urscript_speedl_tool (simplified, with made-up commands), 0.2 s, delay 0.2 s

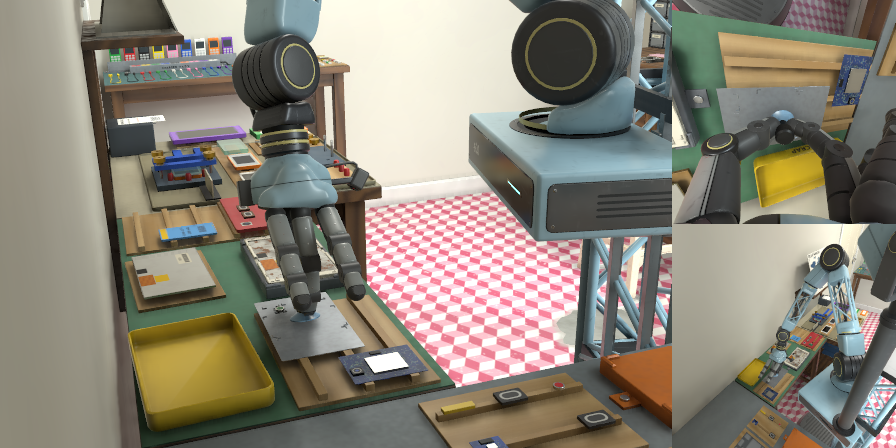R -54 394 859, 9 95 -31, 28 -32 -91, 7, tips 0 -17 174, 30 126 155, 0 13 177, -30 125 157. Base. Camera 442, -1 33 94, 100 4 0

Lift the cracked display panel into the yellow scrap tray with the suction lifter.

speedl(in_tool([0.027, -0.165, -0.077, 0.51, -0.01, -0.01]), a=5)
rq_move(255)
set_thumb([0.000, 0.000, 0.000])
set_index([0.000, 0.000, 0.000])
set_middle([0.000, 0.000, 0.000])
set_ring([0.000, 0.000, 0.000])
set_base([0.000, 0.000, 0.00])
